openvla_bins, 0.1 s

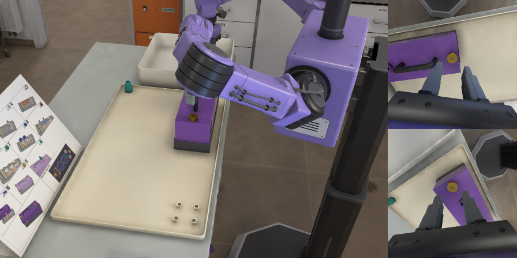R 36 -246 1409, -2 79 62, 87 32 -37, 39. L 0 -98 1218, -2 79 62, -48 53 -70, 39. Base. Camera 1742, 2 -79 -62

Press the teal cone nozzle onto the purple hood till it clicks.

128 128 128 128 128 128 105 128 128 128 128 128 128 105 128 128 128
